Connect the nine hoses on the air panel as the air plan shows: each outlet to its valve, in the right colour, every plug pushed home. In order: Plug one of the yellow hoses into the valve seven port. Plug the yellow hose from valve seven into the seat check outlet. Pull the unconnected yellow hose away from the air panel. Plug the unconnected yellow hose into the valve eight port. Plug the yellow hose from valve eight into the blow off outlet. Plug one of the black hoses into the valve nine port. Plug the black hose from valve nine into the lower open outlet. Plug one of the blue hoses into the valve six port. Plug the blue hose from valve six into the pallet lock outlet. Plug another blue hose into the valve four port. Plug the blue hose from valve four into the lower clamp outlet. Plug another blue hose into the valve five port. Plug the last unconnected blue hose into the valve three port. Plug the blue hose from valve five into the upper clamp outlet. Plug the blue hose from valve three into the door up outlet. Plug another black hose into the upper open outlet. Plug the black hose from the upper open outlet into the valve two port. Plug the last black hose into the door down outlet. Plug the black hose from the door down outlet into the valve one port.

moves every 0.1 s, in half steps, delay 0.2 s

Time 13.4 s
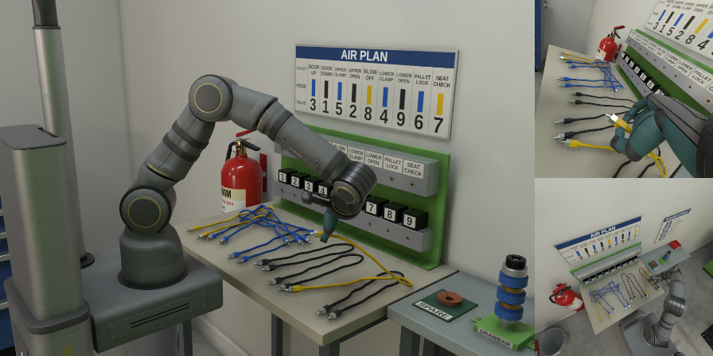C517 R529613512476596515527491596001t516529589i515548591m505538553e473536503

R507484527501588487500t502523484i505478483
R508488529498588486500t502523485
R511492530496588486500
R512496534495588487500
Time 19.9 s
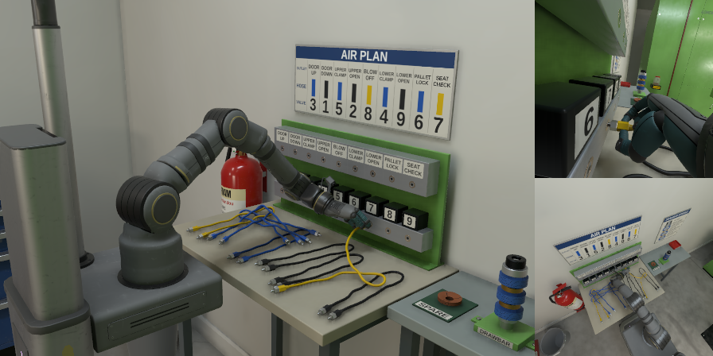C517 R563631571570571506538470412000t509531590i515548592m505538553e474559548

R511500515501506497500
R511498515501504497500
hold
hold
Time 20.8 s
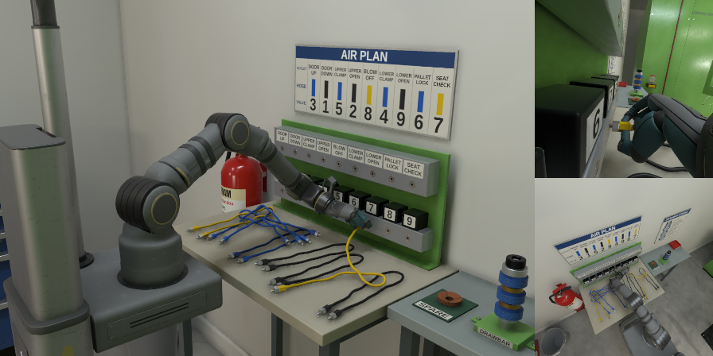C517 R564631571572569503532471410000t507532589i516548592m505538553e475562549

R510498518
hold
hold
hold
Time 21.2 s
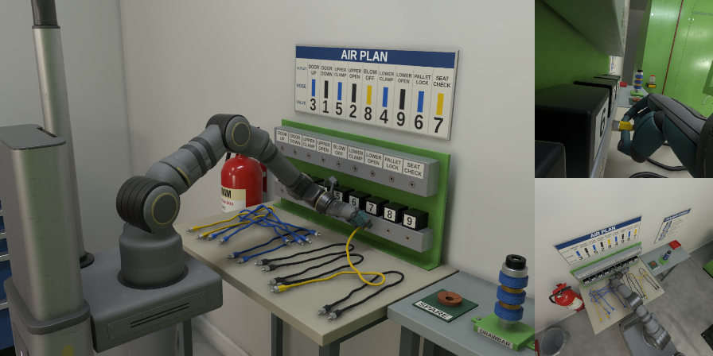C517 R564631572572569503532471410000t507532589i516548592m505538553e475563549

R506500515
hold
R507500517
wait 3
R503498507500498500500t510520486i505477481m500500501
R502498499500500500500t508509495i502488491m500500503
R501498497t506496501i500503498m500499507
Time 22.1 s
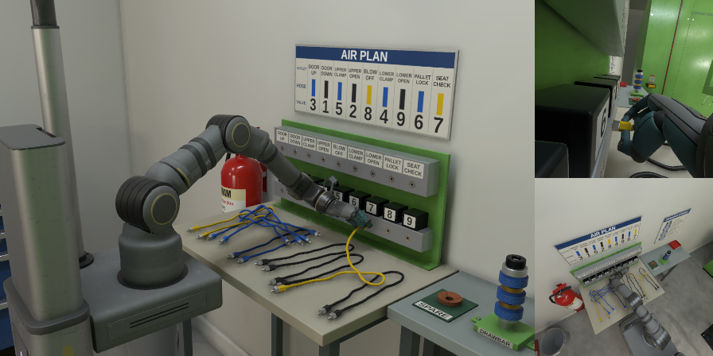C517 R564631572572569503532471410000t507532589i516548592m505538552e475563550

Rt505490501i499509499m500499506
Rt506489501i498510499m500500505
R501500497t505491501i498507500m500500504
R495498493t502497500i499502500m500500504
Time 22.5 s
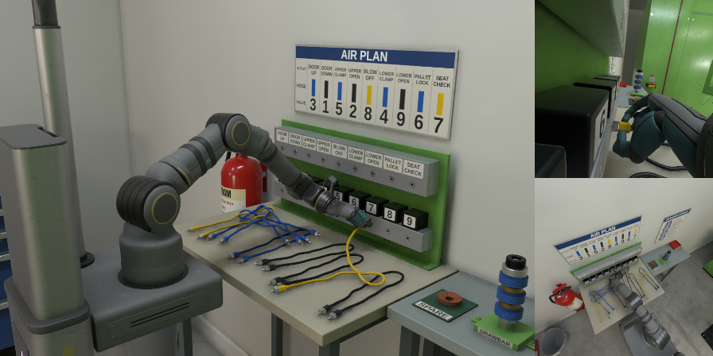C517 R564631572572569503532471410007t512525590i516554591m505537558e475562549

R486492488t500501500m499500505
R474482479m499501505
R463470470m500500502
R463452468m500500499
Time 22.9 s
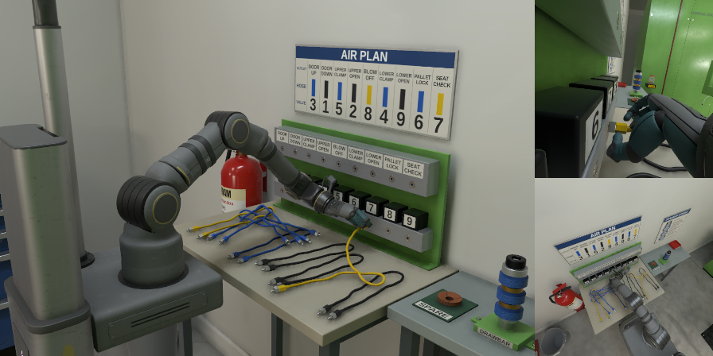C517 R563630571572569503532471410014t515521590i514558591m505536563e474561549

R468432470500498500500
R467412468502482504500
R464400461501464508500m500500499
R463404453503446512500
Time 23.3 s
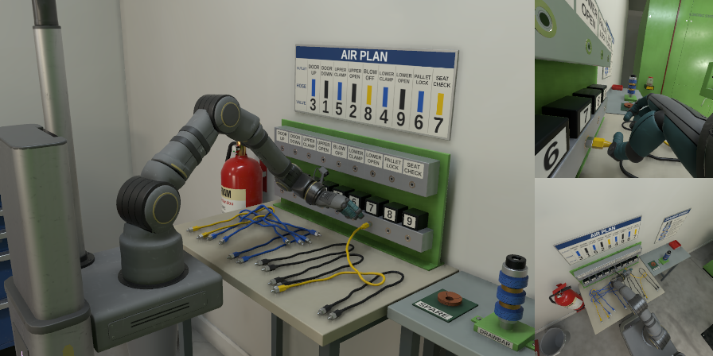C517 R556621566572569504533471410013t515522590i514558591m505537563e469551545

R465416452504436516500
R468434455506428519500
R470446459504424520500
R472458460502422521500
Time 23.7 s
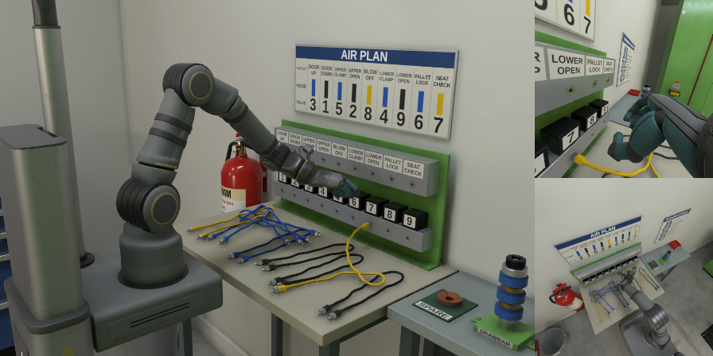C517 R549604559561573529563476426013t514522590i514558591m505537562e457532526

R475468461499420524500
R477476462497418523500
R481480465496416521500
R483486466493416520500
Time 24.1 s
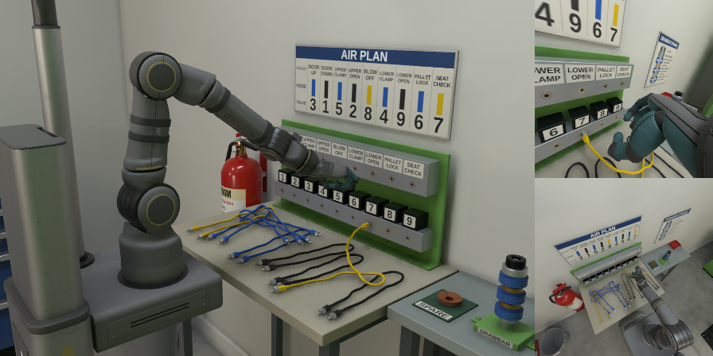C517 R543597552530580553593488465013t514522590i514558591m505537562e443525507

R483494466491414519500
R483500466490414517500
R483506466488414514500
R482510468486414508500
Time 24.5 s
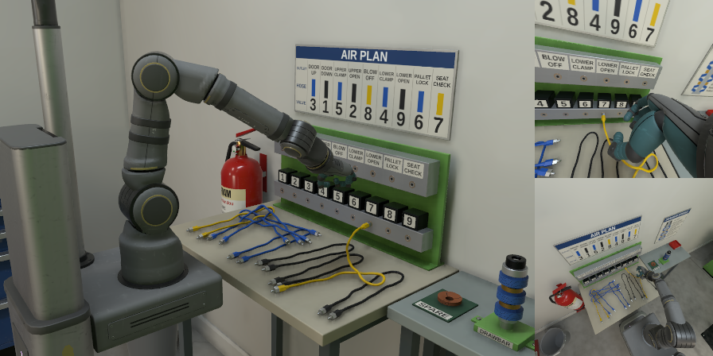C517 R537595546491584554598499518013t514522590i514558591m505537562e444525505

R481516471486414504500
R479522472487416501500
R479528472490416498500
R477532471493416494500
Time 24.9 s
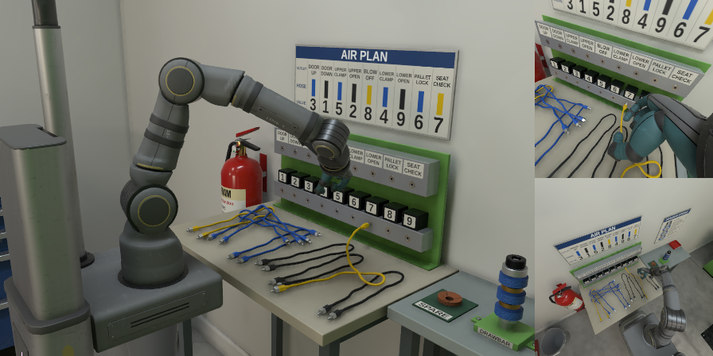C517 R532597540463586534575507566013t514522590i514558591m505537562e457528509

R474538470496416491500
R472542469500418489500
R469548467504420490500
R466554465507422491500
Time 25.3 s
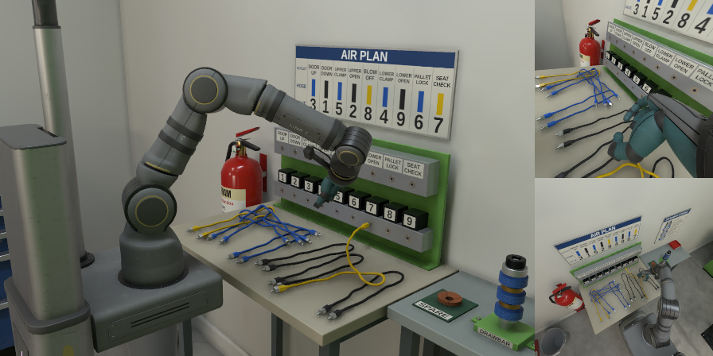C517 R527604534456589508532508594013t514522590i514558591m505537562e468534511

R463560463509424490500e530520489
R462566462510428492500
R460572462510432494500
R458580461507444495500
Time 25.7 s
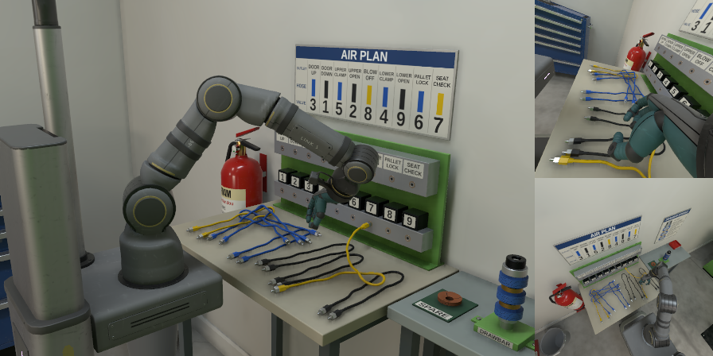C517 R521614526462592491484503599013t514522590i514558591m505537562e474538511

R458582461505460496500
R462574466
R469558474500492500500
R480534484
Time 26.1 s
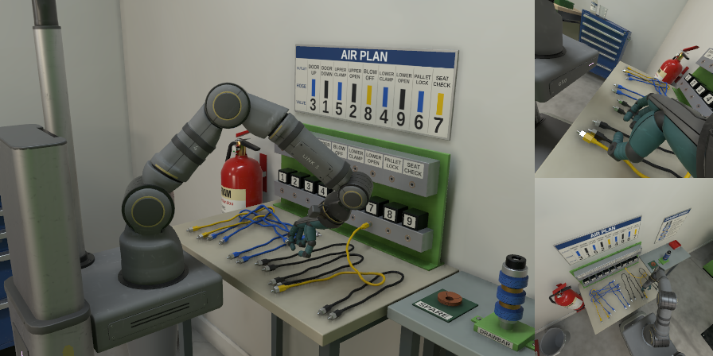C517 R513629519469594484454500589013t514522590i514558591m505537562e478541510

hold
R499504498
hold
hold
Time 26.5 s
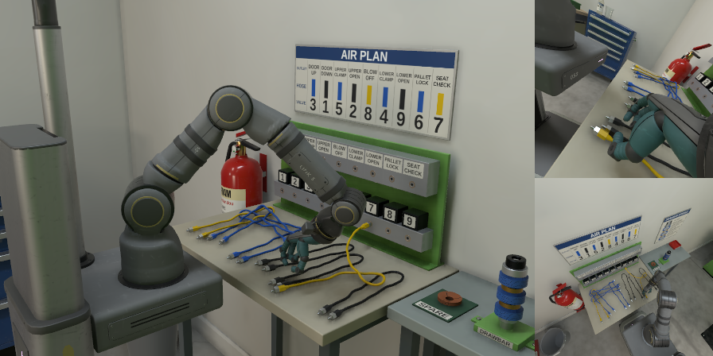C517 R510635516470594483452500588013t514522590i514558591m505537562e480542510

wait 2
R495516493510500504500
R489534485522502510500
R486546478528502514500
R486548478528502514500
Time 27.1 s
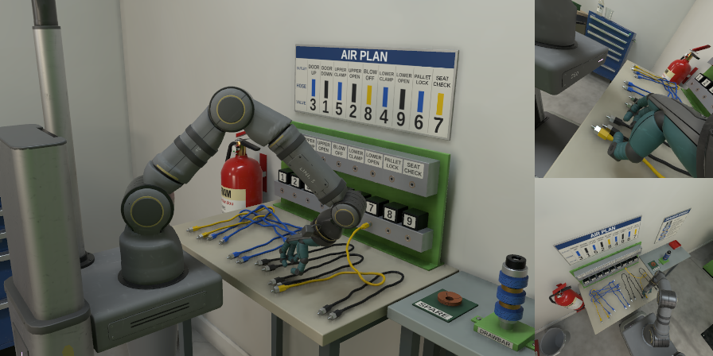C517 R509636516468594487452496588013t514522590i514558591m505537562e481542509

R489542485519502509500
R495534493
R499520498
R501512497500498500500
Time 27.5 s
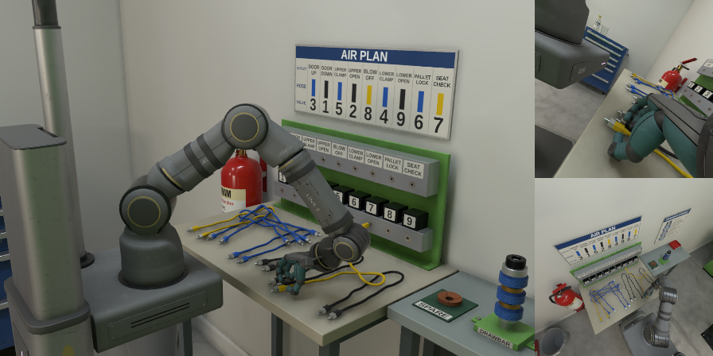C517 R507645513461592501454479587013t514522590i514558591m505537562e488550504

R503510492497496499500
R504510490493494499500i499500503
R507508486485488491500i499500503
R507510486478484488500
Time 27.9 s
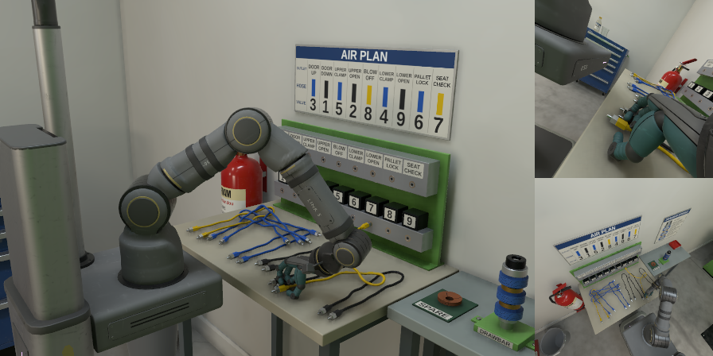C517 R507646512461592501453479586013t514522590i515558589m505537562e489552504

R506508489473480483500i499501503
R504512490473482483500
hold
R501518493489494494500i500495501
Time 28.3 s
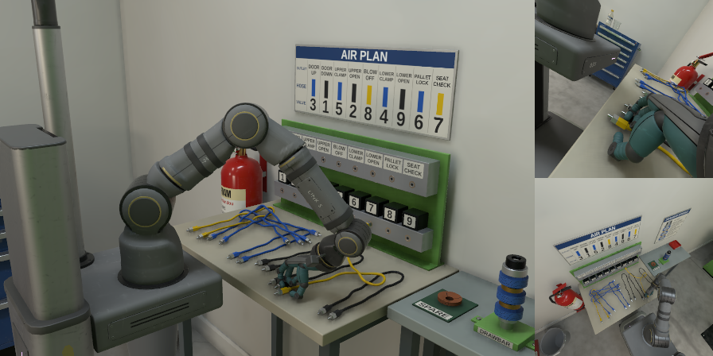C517 R509646510468594487444492583014t514522590i514561592m505537562e488550506

R500516496492498497500
Ri500495501
Ri500496501
hold
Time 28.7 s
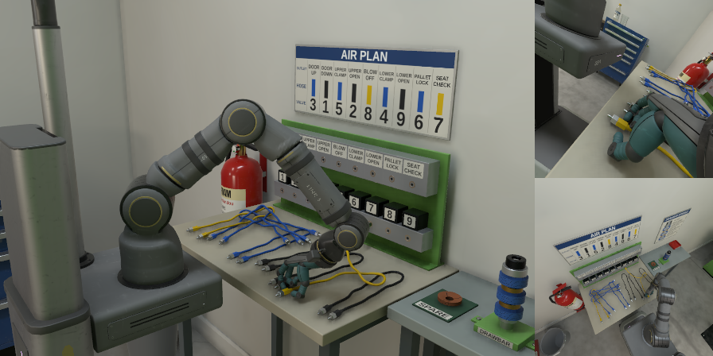C517 R509646509471594482441497581013t514521590i514557592m505537562e487549508

Ri500501500
Ri500503500
hold
R502496499i499503500
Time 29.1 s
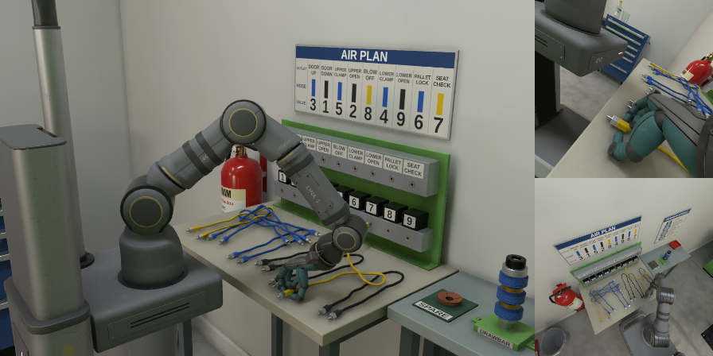C517 R509647509472594480441499581011t515522590i515555592m505537562e487549509

R502480499i499503500
R503472501503500503500
R501476502512496508500
R500490504520494516500i500499500e517520495
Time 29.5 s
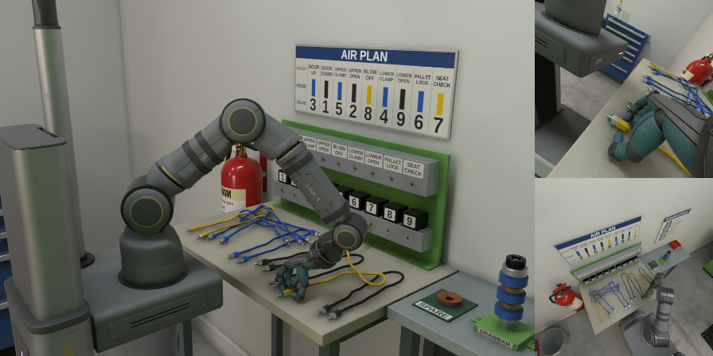C517 R509646508472594480441500581013t515522590i514558592m505537562e486548509

R496498506524494520500
R496504506523496519500
R497514503
R498520501
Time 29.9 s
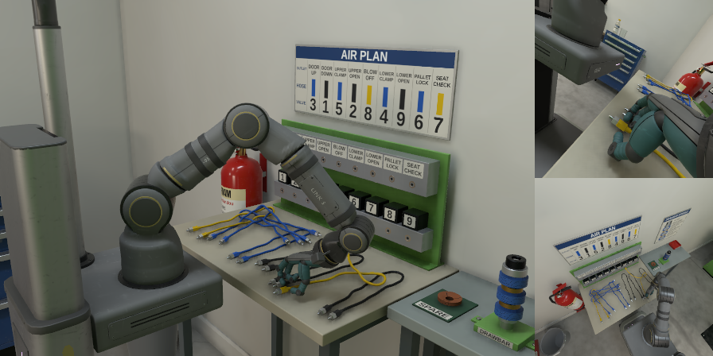C517 R509644510464593490439485578013t514522590i514558592m505537562e488550508

R500516500
R501512497
R505512496497498499500
R506512493493498494500
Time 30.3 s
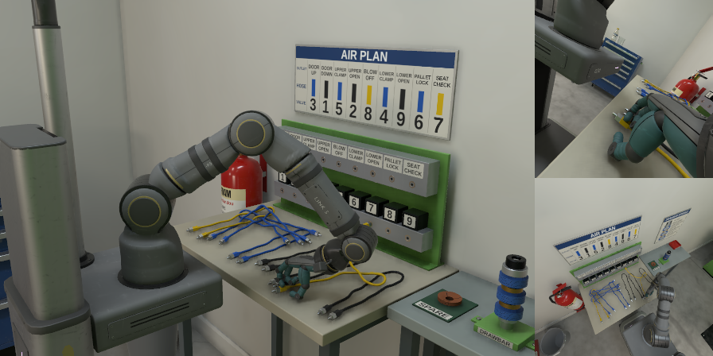C517 R508645510461592494439479577013t514522590i515557590m505537562e491554506

R507512491484498487500i500500503
R507512491477498481500i499500503
R507514491474498480500
R505514496478498483500
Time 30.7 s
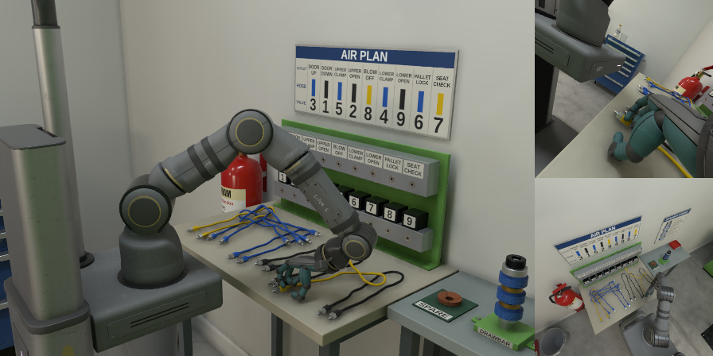C517 R509646509465593490438485577013t514522590i515558590m505537562e490553507

Ri499499502
hold
hold
Ri499497501
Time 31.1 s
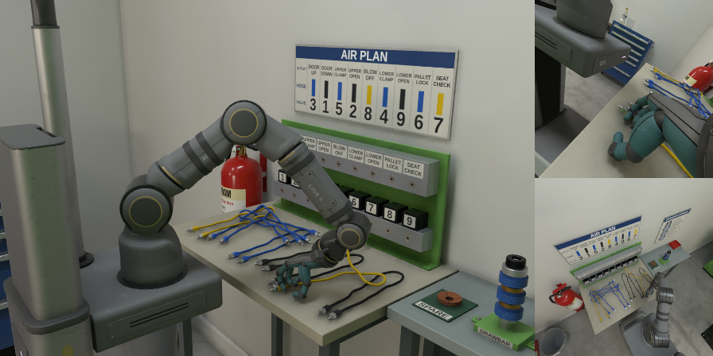C517 R510646508472594480436497577014t514522590i515559592m505537562e487549509

hold
R501516497i499496501
R501500497
R502482499i499496501
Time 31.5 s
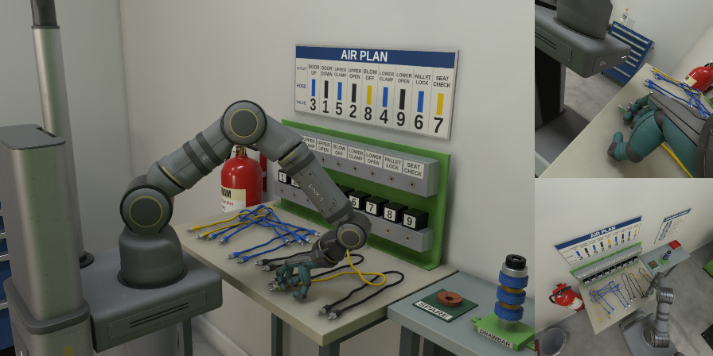C517 R510646508472594481436497577014t514521590i515559592m505537562e487549509

R497472508495508498500
R488470518495516498500i500499499
R480476526497524499500i500501499
R481482527500526500500i500502499
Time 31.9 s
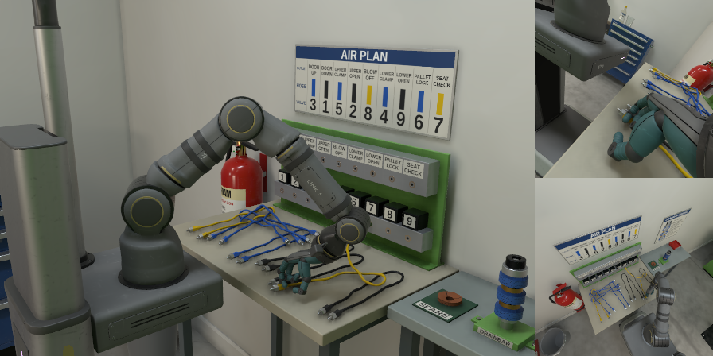C517 R510642509473594480438499579012t514521590i514556593m505537562e485547509

R487488521500520500500
R494494511
hold
hold
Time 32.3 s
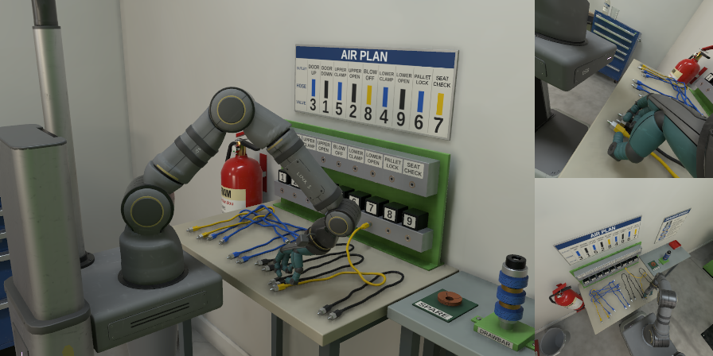C517 R506639513471594483450500586013t514522590i514557592m505537562e481543509

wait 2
R501512502511504506500
R503526501520508511500
R505536502528510514500
R503538503528510514500
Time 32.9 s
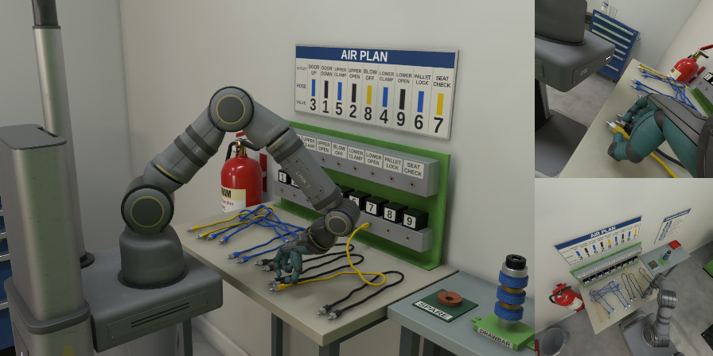C517 R506640513470594484450498587013t514522590i514557592m505537562e481543509

R503528501519506509500
R501516497
R505510491500498500500
R507510486495496498500
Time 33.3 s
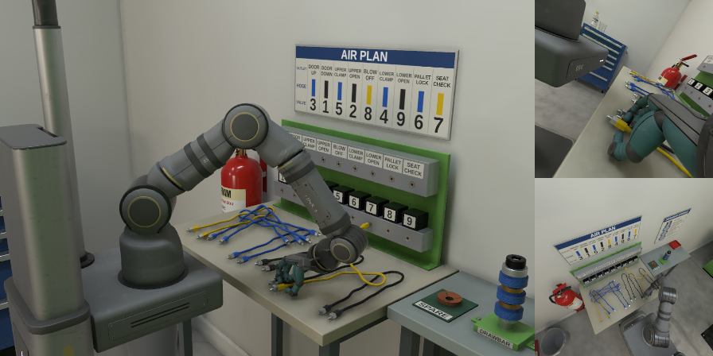C517 R507646514461592501456480588013t514522590i515557591m505537562e488551505

R512510478486488493500
R515508474478484488500e495494524
R517508473473480483500i499500501
R515510479474482485500
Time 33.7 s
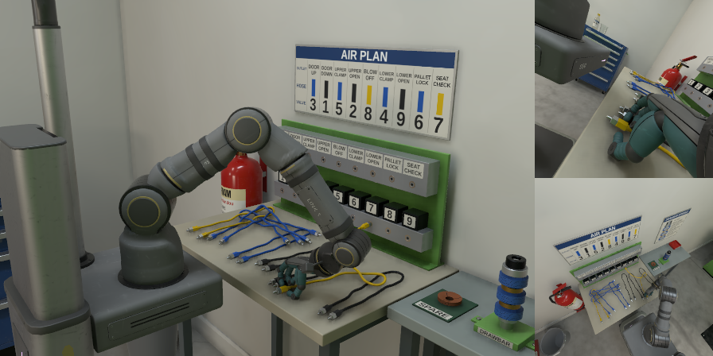C517 R508646512462592499454481587013t514522590i514558591m505537562e489552504

R509510485480488489500i500498501
R504510494
hold
hold
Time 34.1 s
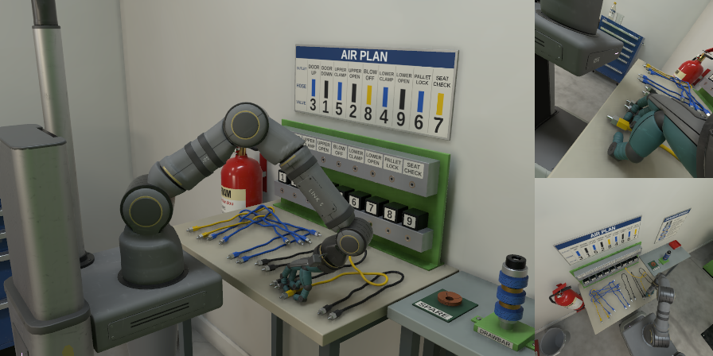C517 R511647507470594483444497583013t514522590i514558592m505537562e488550508

hold
Rt500504500i500495500
hold
Rt500504500i501495500
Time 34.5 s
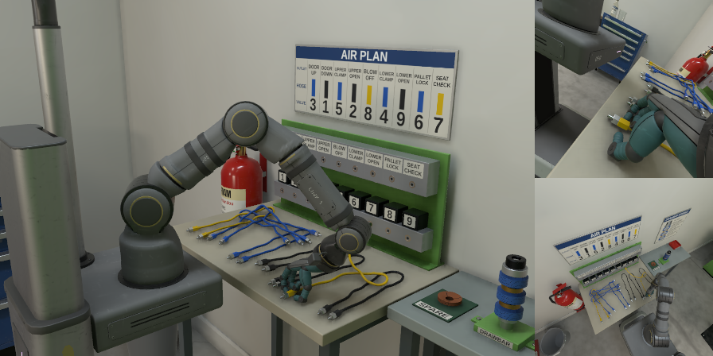C517 R511647507471594481444499583013t515522590i514557592m505537562e488550509

Ri501495500
Rt500502500i501495500
Rt500502500i499500500
Rt500498500i500499500
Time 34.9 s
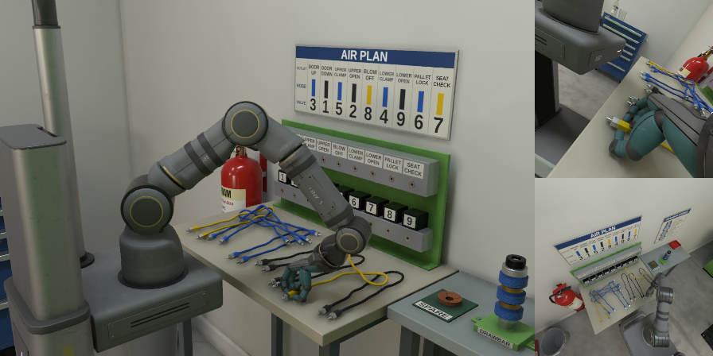C517 R511648507471594481444500583006t515526590i515552592m505536562e488550509

Rt501508496i502491495m500500499
Rt502517490i504482488m500500497
Rt503523485i505479483
Rt502519489i503483488m500500497
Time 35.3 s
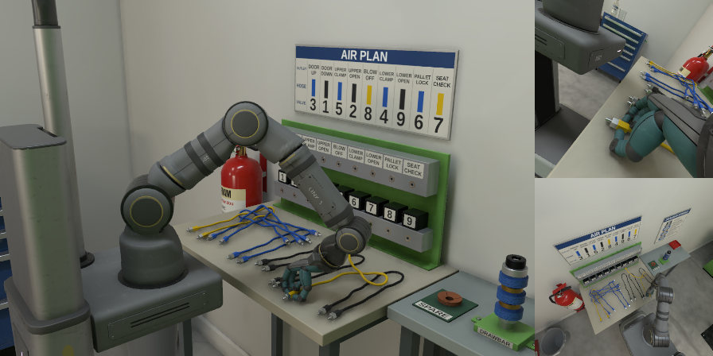C517 R511648507471594481444500583004t515526590i516549591m505536562e488550509

Rt502516492i503486492m500500497
Rt501511495i502489495
Rt501509496i502490496m500500497
Rt501510495i502490495
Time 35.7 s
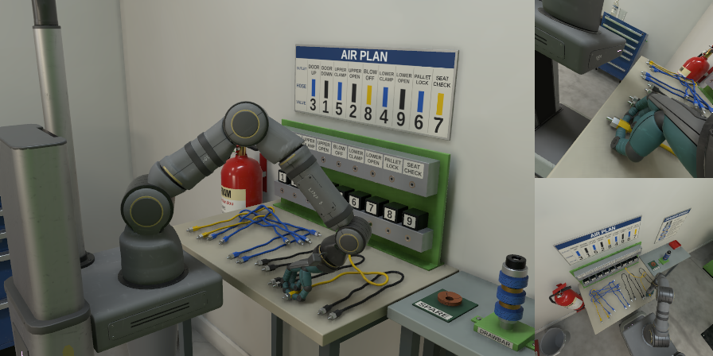C517 R511648507471594481444500583001t515529589i516548590m505537558e488550509

hold
Rm500500498
hold
R498502501
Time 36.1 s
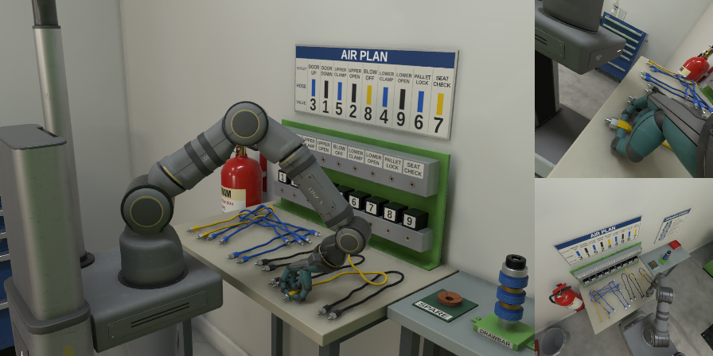C517 R511648507472594481444500583001t515528589i518548591m505537555e488550509

Rt502510495m500501499
hold
Rt503513494i500487492
Rt503515492i500485490
